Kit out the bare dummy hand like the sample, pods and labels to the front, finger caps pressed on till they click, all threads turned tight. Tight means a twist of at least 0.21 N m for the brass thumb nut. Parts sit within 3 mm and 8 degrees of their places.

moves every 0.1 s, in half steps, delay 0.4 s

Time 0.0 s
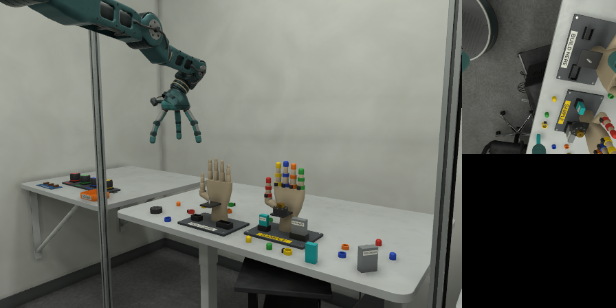C508 R452530565500600500584500554147t500416653i573542653m427542653e436452520

hold
B500500497
B500500491
B500500481
R502500499 B500500470
B500500460
R503500497 B500500452
B500500444
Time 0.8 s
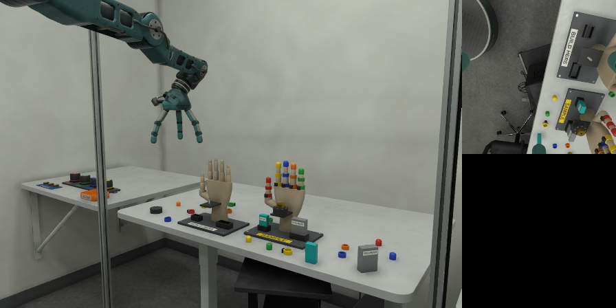C508 R454530564500600500585500552147t500416653i573542653m427542653e437452519

B500500437
R501500498 B500500430
B500500425
B500500420
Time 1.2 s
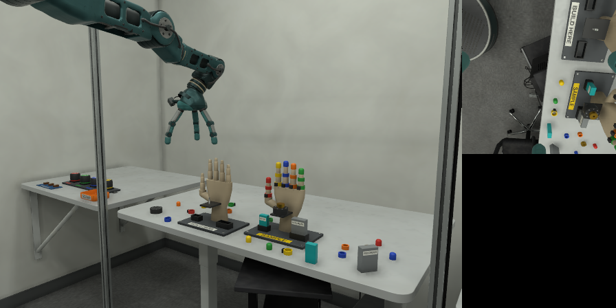C508 R469530554500600500591500542147t500416653i573542653m427542653e445453512

B500500417
B500500415
B500500414
B500500414
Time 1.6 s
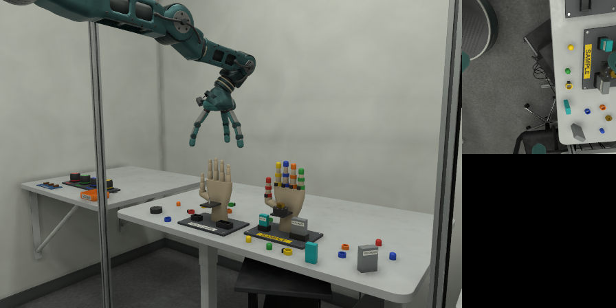C508 R491530533500600500597500523147t500416653i573542653m427542653e459453498

B500500416
B500500418
B500500422
B500500427
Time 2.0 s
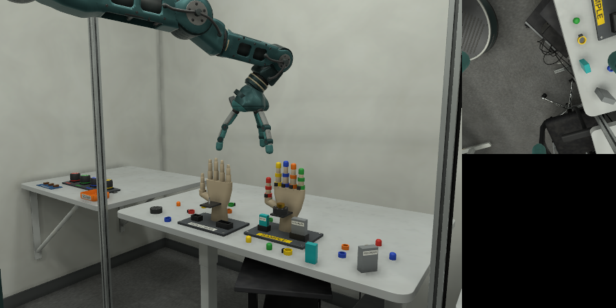C508 R512530503500600500600500498147t500416653i573542653m427542653e472453476

B500500434
B500500440
B500500448
R499500502 B500500457
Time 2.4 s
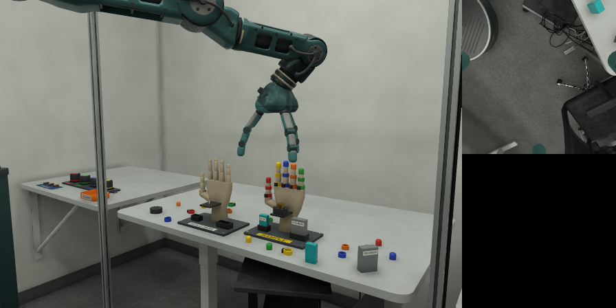C508 R524530470500600500597500476147t500416653i573542653m427542653e479453453

B500500466
B500500475
R501498502 B500500485
R501498504 B501500496
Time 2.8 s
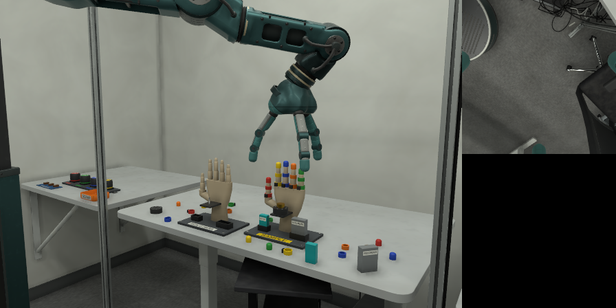C508 R528530446500600500592500460147t500416653i573542653m427542653e481453435

B505500507
B512500520
B521501533
R504504501 B529501545
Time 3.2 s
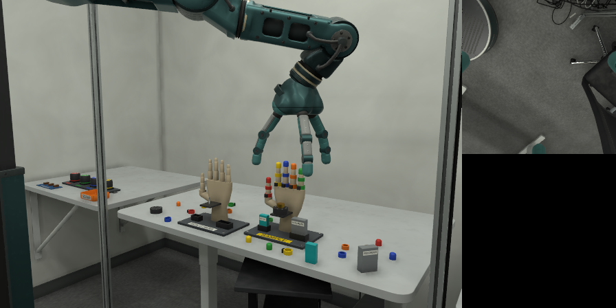C508 R528530436500600500589500454147t500416653i573542653m427542653e481452427

B536502554
B542502563
R503502503 B547503571
B550503576
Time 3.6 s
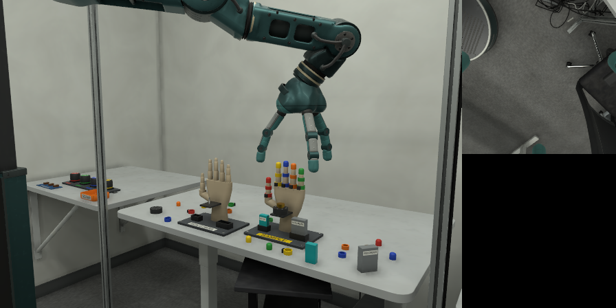C508 R532529444500600500592500460147t500416653i573542653m427542653e485452430

B552504580
R501500502 B554504582
B554504582
B552504579
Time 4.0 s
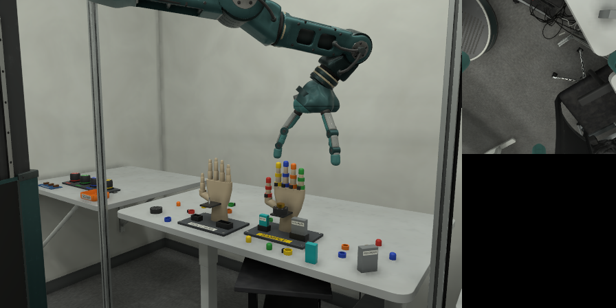C508 R545530466500600500597500478147t500416653i573542653m427542653e499453443

B549504575
B546503569
B541503560
B534502551
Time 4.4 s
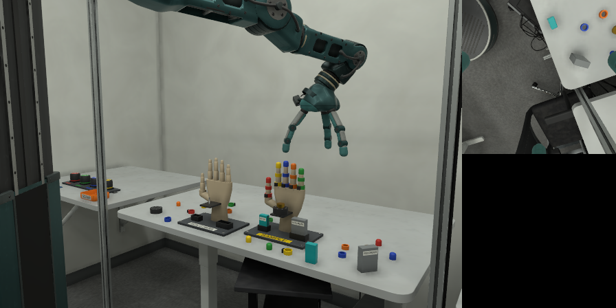C508 R554530496500600500600500501147t500416653i573542653m427542653e515453463

B527502541
R499498496 B520501528
B512501516
R500498494 B504501508
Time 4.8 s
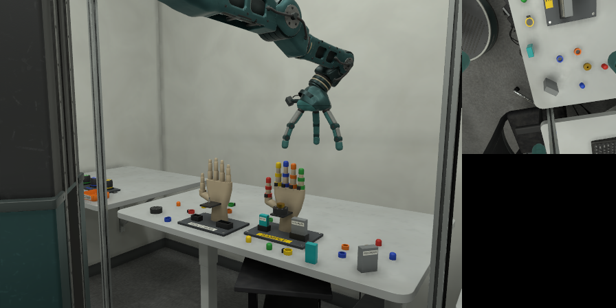C508 R555530523500600500598500520147t500416653i573542653m427542653e524453483

B500501515
R495496497 B499501531
R495498504 B500501550
B500501562
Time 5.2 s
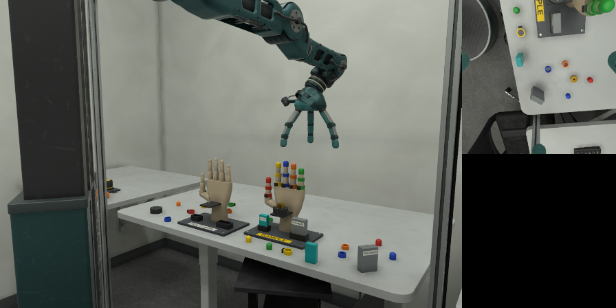C508 R556530532500600500596500527147t500416653i573542653m427542653e527453492

R498502507 B500501569
B500501570
B500501567
B500501557
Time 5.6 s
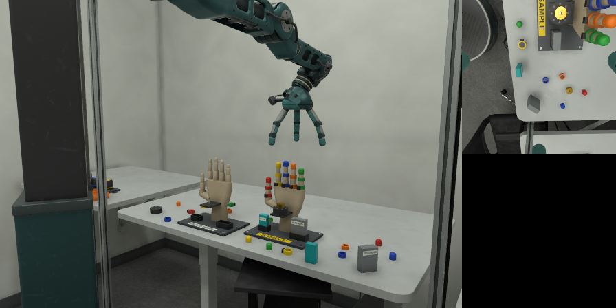C508 R544530541500600500593500536147t500416653i573542653m427542653e522452498

R501500496 B499501542
B499501524
R504500499
R506498498
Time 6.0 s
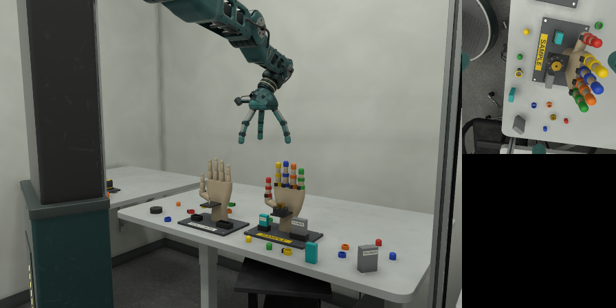C508 R520530559500600500584500554147t500416653i573542653m427542653e507453512

hold
hold
hold
hold
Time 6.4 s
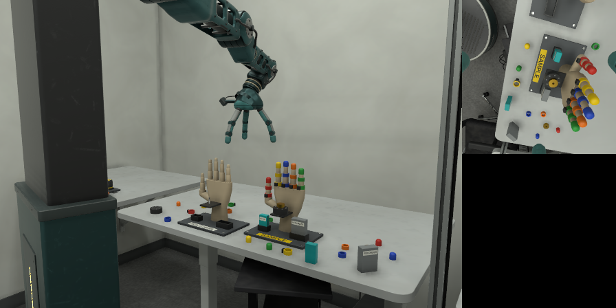C508 R512530563500600500581500559147t500416653i573542653m427542653e499452516

B500500500
R502500501
R509502502504498501500
R516504504509494502500
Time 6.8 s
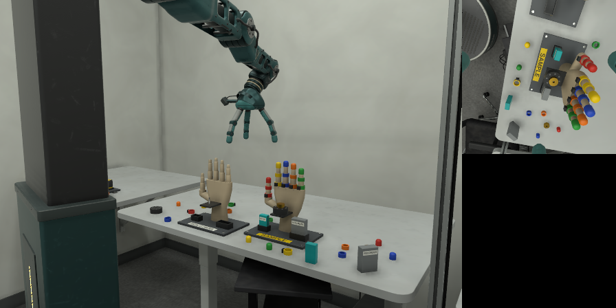C508 R513530562500600500581500559147t500416653i573542653m427542653e500452516

R524504510513490502500
R531506514517486501500
R540506515523484501500e524510489
R547504517527480500500
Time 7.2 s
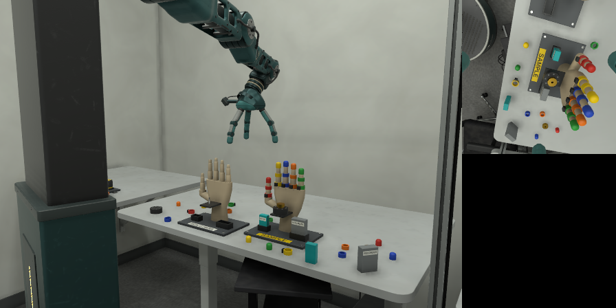C508 R514530563500600502580499560147t500416653i573542653m427542653e500453516

R555504515529476500500
R560504513533472498500
R566502511534468496500
R571498506536464493500e533530469
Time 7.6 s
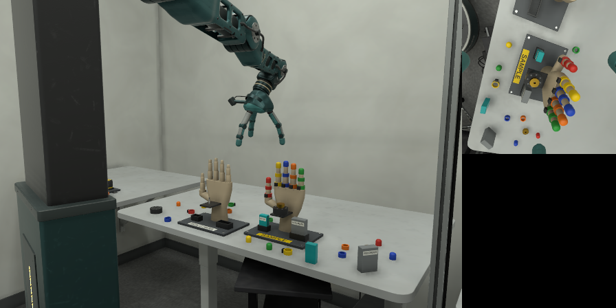C508 R520531566497599515574491567147t500416653i573542653m427542653e503456514

R572496497535462492500e533536465
R574494490536458489500
R573494480536454487500
R572494468533452484500
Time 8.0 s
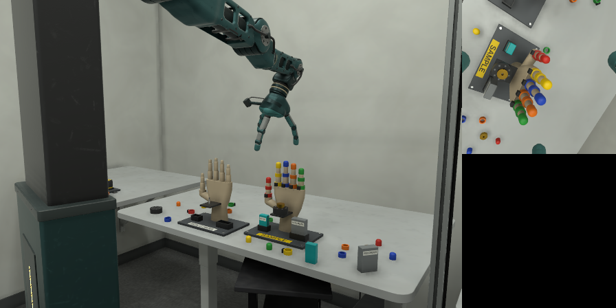C508 R533532569493593537558474577147t500416653i573542653m427542653e510459509

R571492458530450481500
R568496448525450478500
R565498437522448477500
R562500427518448476500
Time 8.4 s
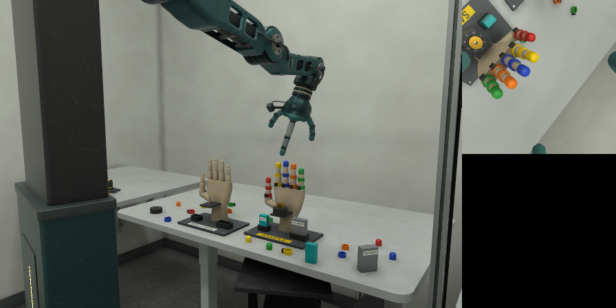C508 R548530567485582556531450581147t500416653i573542653m427542653e517465501

R557502418513448473500
R553504413508450472500
R548508408505450474500
R545508405501452475500
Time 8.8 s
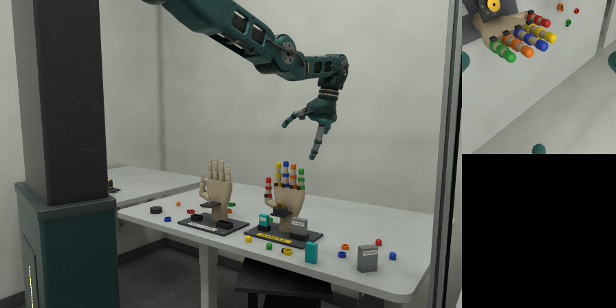C508 R561529556475574563493434575147t500416653i573542653m427542653e523472492

R542510404497456476500
R539510407496460478500
R534510411492462481500
R529508416490466482500
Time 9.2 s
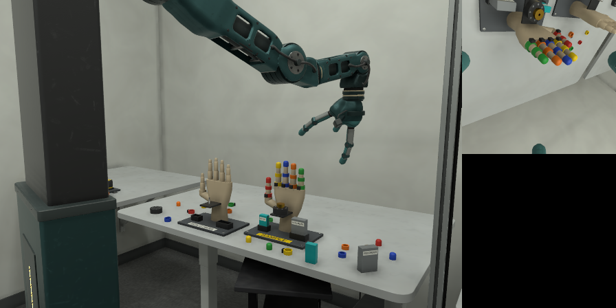C508 R572530537467576556455435562147t500416653i573542653m427542653e527479482

R525508424491472484500
R520508434492476486500
R517506445493480490500
R514504456493484492500
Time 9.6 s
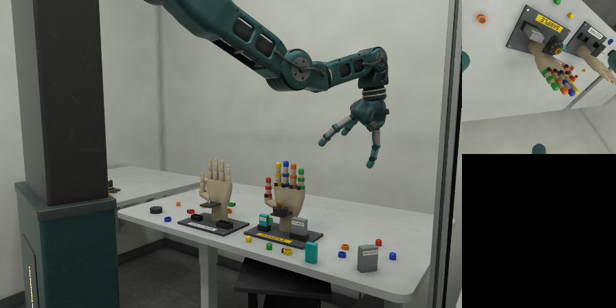C508 R580532518465583544431446547147t500416653i573542653m427542653e529483473

R510502470494490493500
R505500482497494497500
hold
hold
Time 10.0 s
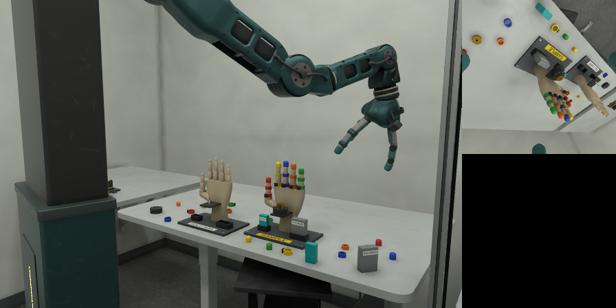C508 R584534505467588533419455538147t500416653i573542653m427542653e529487467

hold
hold
R507494489497494497500t500503500i498499500m502499500
R515490479496488493500t500508500i493496500m507496500
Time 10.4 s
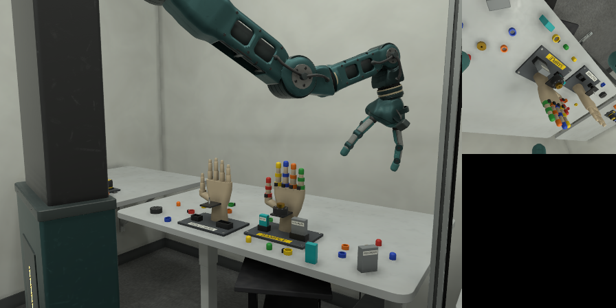C508 R586534501467589530417457535147t500416653i573542653m427542653e530488466

R519490471495484489500t500512500i490494500m510494500
R519498471495484489500t500510500i490495500m510495500
R513512479496488493500t500508500i491495500m509495500
R504522493t500505500i491495500m509495500
R500518500t500505500i491495500m509495500
